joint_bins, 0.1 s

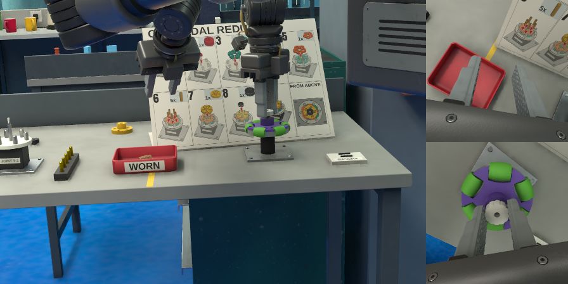R joints 95 4 -112 66 -72 13 -42, 606 -93 947, 0 0 -100, 26 -96 0, 25. L joints 76 22 -73 86 -66 -42 -57, 697 103 1008, 64 -16 -75, -25 -97 0, 38. Torso joints 790. Base. Camera -414 754 1236, 79 -55 -26, -58 -81 -4

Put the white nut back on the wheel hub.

129 128 128 128 127 129 168 39 129 128 129 128 127 129 129 88 126 128 128 128
